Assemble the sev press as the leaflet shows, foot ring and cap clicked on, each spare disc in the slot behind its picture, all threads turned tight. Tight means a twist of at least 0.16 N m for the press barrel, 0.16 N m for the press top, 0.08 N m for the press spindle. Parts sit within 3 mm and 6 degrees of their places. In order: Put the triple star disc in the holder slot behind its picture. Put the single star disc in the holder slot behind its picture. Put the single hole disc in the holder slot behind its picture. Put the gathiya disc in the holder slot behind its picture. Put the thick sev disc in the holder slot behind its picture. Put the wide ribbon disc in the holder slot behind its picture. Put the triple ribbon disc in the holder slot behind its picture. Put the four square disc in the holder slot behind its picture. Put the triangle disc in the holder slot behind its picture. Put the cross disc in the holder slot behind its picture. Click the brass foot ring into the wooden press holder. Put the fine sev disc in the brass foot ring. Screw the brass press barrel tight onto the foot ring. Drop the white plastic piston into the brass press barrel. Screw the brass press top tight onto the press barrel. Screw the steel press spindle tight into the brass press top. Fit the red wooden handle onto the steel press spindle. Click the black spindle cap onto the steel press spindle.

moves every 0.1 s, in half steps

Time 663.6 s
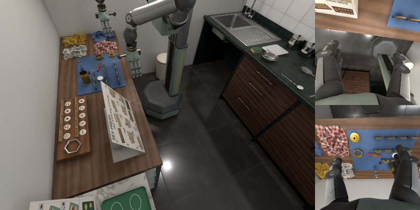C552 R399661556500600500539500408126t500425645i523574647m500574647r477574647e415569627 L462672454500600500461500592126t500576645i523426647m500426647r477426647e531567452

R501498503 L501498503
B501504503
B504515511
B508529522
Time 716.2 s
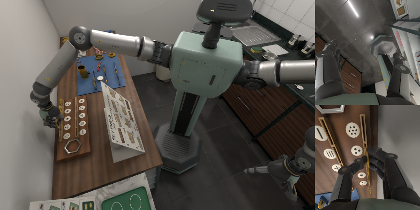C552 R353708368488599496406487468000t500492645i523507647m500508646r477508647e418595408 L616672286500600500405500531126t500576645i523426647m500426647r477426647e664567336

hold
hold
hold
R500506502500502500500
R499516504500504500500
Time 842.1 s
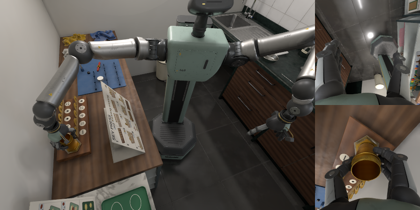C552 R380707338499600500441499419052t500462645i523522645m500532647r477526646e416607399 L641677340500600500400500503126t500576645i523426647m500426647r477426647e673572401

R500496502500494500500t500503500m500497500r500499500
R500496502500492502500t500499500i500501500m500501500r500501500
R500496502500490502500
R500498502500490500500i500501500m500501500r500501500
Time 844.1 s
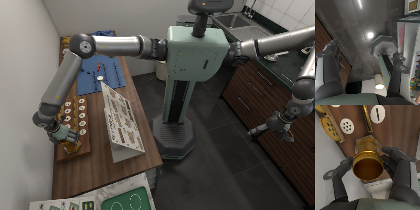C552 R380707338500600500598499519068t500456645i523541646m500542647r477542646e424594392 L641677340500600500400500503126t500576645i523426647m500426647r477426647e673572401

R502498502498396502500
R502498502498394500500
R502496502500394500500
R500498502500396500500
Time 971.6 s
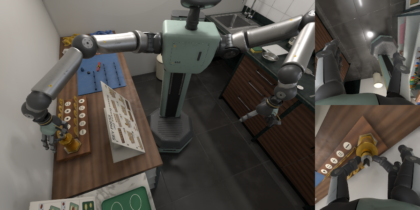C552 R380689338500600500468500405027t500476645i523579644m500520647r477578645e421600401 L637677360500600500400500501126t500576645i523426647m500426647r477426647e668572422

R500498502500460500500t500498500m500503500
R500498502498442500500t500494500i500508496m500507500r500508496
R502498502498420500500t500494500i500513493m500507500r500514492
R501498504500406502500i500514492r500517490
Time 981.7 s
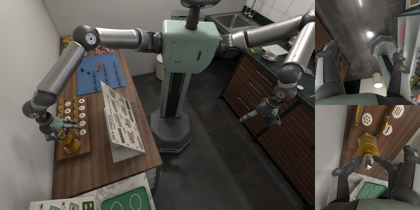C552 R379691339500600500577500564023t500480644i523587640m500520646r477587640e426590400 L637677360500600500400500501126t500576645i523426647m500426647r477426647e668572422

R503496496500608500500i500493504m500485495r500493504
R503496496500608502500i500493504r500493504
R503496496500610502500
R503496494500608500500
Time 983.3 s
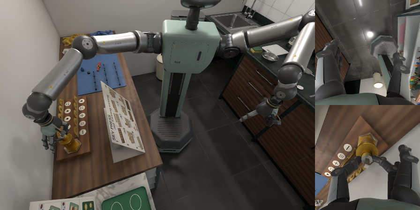C552 R379691338500600500458501409023t500477645i523579645m500518646r477579645e421601400 L637677360500600500400500501126t500576645i523426647m500426647r477426647e668572422

R502496500498496500500t500508497m500492497
R502496500498494500500t500503499m500497499
R502496500500492500500t500499500m500501500
R502496500500490500500
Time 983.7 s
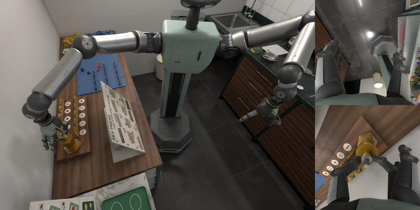C552 R379691338501600500462500407026t500476645i523579645m500519646r477579645e421601400 L637677360500600500400500501126t500576645i523426647m500426647r477426647e668572422

R502498502500486502500m500501500
R502498502500478502500t500500499m500501500
R502496502500460500500t500498500m500503500
R500496502500446500500t500494499i500508496m500507500r500508496
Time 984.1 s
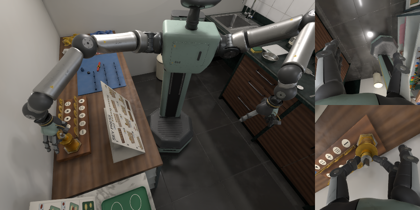C552 R379691338500600500485500401029t500474645i523579645m500521646r477579645e422600400 L637677360500600500400500501126t500576645i523426647m500426647r477426647e668572422

R500498502500448500500t500494500i500514492r500514492
R501498504498460500500t500496500i500513492m500505501r500513492
R501498504498480500500t500499500i500511493r500511493
R501498504500494500500t500501500i500509493r500509493
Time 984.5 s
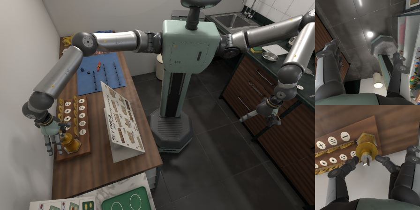C552 R379691338500600500509500400039t500470645i523595636m500527647r477595636e422598401 L637677360500600500400500501126t500576645i523426647m500426647r477426647e668572422

Ri500509493m500501500r500509493
hold
R502498502500502500500t500501500i500504496m500498500r500504496
R502498502500504500500t500505500m500494500
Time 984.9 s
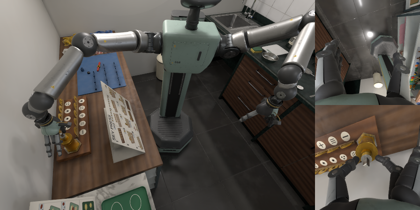C552 R379691338500600500509500400038t500471645i523602630m500526647r477602630e422598401 L637677360500600500400500501126t500576645i523426647m500426647r477426647e668572422

R504498503500506500500t500508500i500501499m500491500r500501499
R504496503500506500500t500511500m500494500
R501496504500508500500t500505500m500494500
R502498502500510500500t500501499m500498499
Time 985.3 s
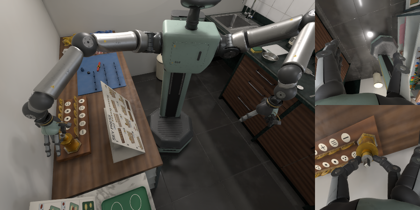C552 R379691338500600500503500400025t500477645i523603629m500520647r477603629e422598401 L637677360500600500400500501126t500576645i523426647m500426647r477426647e668572422

R502498502500514500500t500506497i500497502m500489496r500497502
R502498502500528500500t500512495i500494505m500481492r500494505
R502496502500538500500t500516494i500494505m500477490r500494505
R502496502500536502500i500494505r500494505
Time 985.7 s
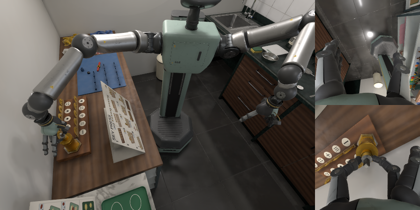C552 R379691338500600500482500402022t500477644i523597634m500517646r477597634e422599401 L637677360500600500400500501126t500576645i523426647m500426647r477426647e668572422

R504496503500532502500t500516494i500494505r500494505
R504496503500544500500i500493505r500493505
R502496502500556500500i500493504r500493504
R504496503500560500500i500493504r500493504
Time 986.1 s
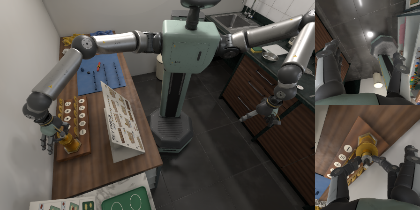C552 R379691338500600500449500414022t500478644i523589640m500517646r477589640e421601401 L637677360500600500400500501126t500576645i523426647m500426647r477426647e668572422

R504496503500556500500i500493504r500493504e503504494
R502496502500552500500i500493504r500493504
R499496504500546500500i500493504r500493504e505500495
R499498504500538500500
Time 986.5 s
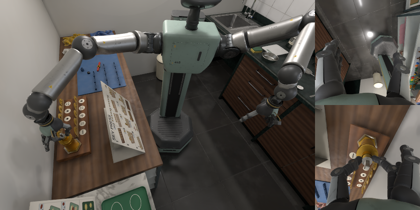C552 R380691337501600500421500438021t500478644i523581644m500517646r477581644e421601401 L638677360500600500400500501126t500576645i523426647m500426647r477426647e668572422

R499496506500528500500
hold
R496498510502504502500
hold
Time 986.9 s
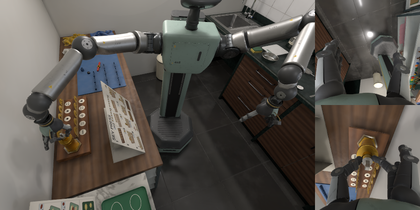C552 R380691337500600500416500446020t500479644i523579645m500517646r477579645e421601401 L637677360500600500400500501126t500576645i523426647m500426647r477426647e668572422

hold
R501498504500500500500
hold
hold
hold
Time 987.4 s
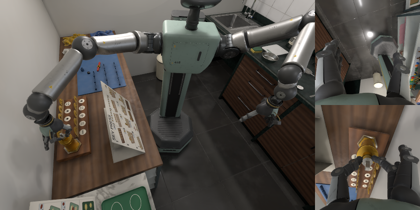C552 R380691337500600500416500446019t500480644i523579645m500517646r477579645e421602400 L637677360500600500400500501126t500576645i523426647m500426647r477426647e668572422

R496496510500496500500t500508498m500486495
R494496511500494500500t500501500m500498500
R494498511500494500500t500499500m500501500
R496498512502492500500
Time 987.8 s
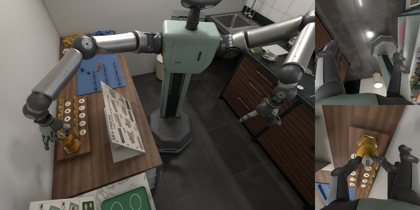C552 R380691338501600500418500443024t500477645i523579645m500519647r477579645e421601401 L638677360500600500400500501126t500576645i523426647m500426647r477426647e668572422

R496498510502486500500t500500499m500500499
R499498504500476502500t500500499m500500499
R502498502498460502500t500497499m500503499
R502498502500444500500t500493500i500511494m500508500r500511494
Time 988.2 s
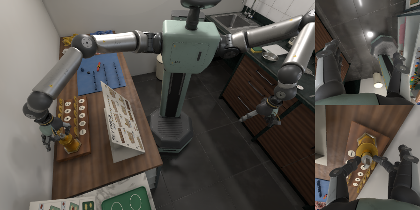C552 R379691338500600500429500429027t500476644i523579645m500520646r477579645e421600401 L637677360500600500400500501126t500576645i523426647m500426647r477426647e668572422

R501498504500436500500t500492501i500516490r500516490
R502498502500436500500t500495501i500517489r500517489
R502496502498438500500t500499501i500512491r500512491
R502496502498448500500t500501500i500508493r500508493
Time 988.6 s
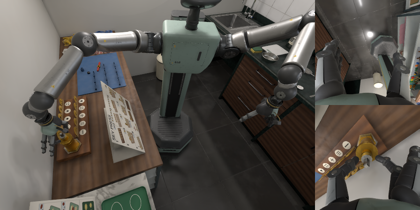C552 R379691338500600500475500403040t500470645i523598633m500527646r477598633e422598401 L637677360500600500400500501126t500576645i523426647m500426647r477426647e668572422

R502498502500468500500i500505496r500505496
R502498502t500501500i500504497r500504497
hold
hold
hold
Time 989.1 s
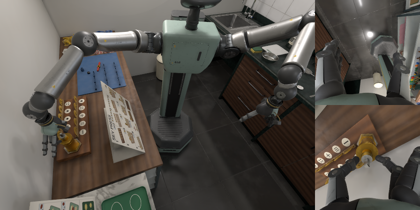C552 R379691338500600500484500401039t500471645i523603629m500527646r477603629e422597401 L637677360500600500400500501126t500576645i523426647m500426647r477426647e668572422

hold
hold
R504496501
hold
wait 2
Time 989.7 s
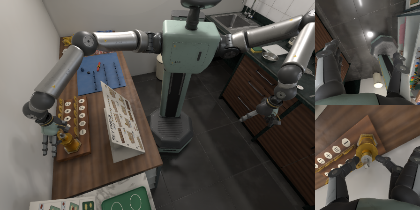C552 R380691338500600500484500401039t500471645i523603629m500527646r477603629e423597401 L637677360500600500400500501126t500576645i523426647m500426647r477426647e668572422

R501498504500504500500t500503500m500498500
R501498504500506500500t500507500m500494500
R499498504500506500500t500510500m500491500
R500498502500506500500
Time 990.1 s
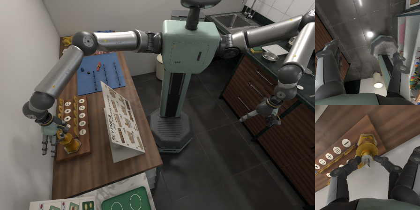C552 R380691338500600500480500402026t500477645i523603629m500521646r477603629e422597401 L637677360500600500400500501126t500576645i523426647m500426647r477426647e668572422

R502498502500510500500t500505499i500499501m500493499r500499501
R502498502500516500500t500510496i500496503m500485494r500496503
R502498502500528500500t500517492i500493505m500475488r500493505
R502498502500538500500t500518492i500494505m500474488r500494505
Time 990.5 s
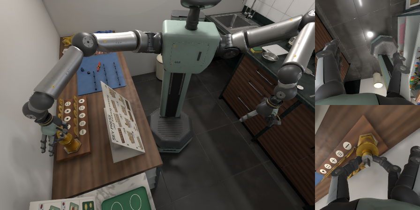C552 R379691338500600501467501406022t500479644i523598633m500519645r477598633e422598401 L637677360500600500400500501126t500576645i523426647m500426647r477426647e668572422

R502496502500540500500t500520492i500494505m500473488r500494505
R504496501500540500500i500493505r500493505
R504496501500544502500i500493505r500493505
R502496502500550502500i500493504r500493504
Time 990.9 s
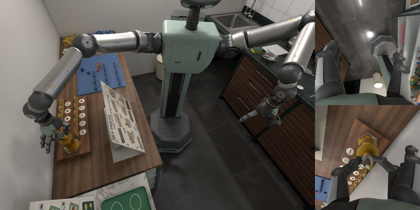C552 R380691338500600500440500420022t500479644i523591638m500518645r477591638e421600401 L637677360500600500400500501126t500576645i523426647m500426647r477426647e668572422

R502498502500552500500i500493504r500493504
R499498504500548500500
R497498506500538500500i500494503r500494503
R497498508500528500500
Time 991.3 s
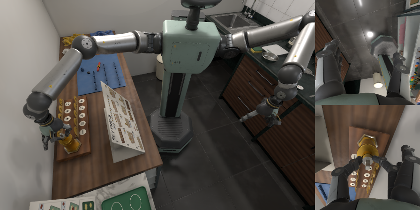C552 R380691337500600500416500446020t500480644i523583643m500518645r477583643e421601401 L638677360500600500400500501126t500576645i523426647m500426647r477426647e668572422

Ri500495502r500495502
R497498508502506500500
hold
hold
